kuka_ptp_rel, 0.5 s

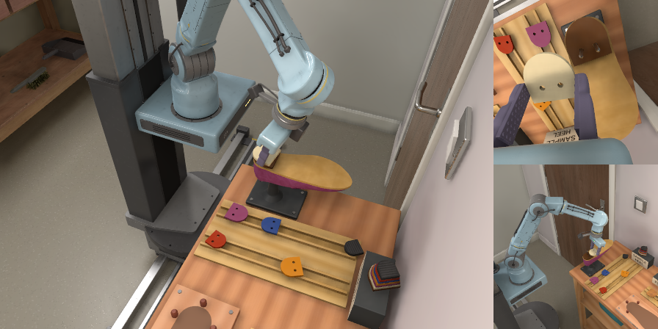R joints 36 27 -1 91 -34 91 -52, 428 -298 1023, -27 5 -96, 15 99 1, 51. Torso joints 468. Base. Camera 630 -936 1635, -27 65 -71, 92 39 1

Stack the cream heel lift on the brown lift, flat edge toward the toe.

PTP_REL {A1 0.22, A2 -0.99, A3 0.92, A4 3.58, A5 -0.42, A6 -4.38, A7 -3.60}
GRIP(41.5)
